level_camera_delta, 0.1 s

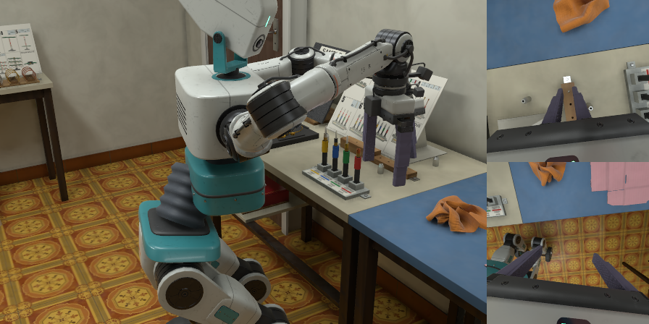R 288 475 1092, 0 100 0, 25 0 -97, 128. L 491 650 1580, 13 96 -23, -88 0 -48, 23. Base. Camera 718, -1 39 92, 100 2 0

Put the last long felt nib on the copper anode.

R500500500 L500517500500500500492 B500500500
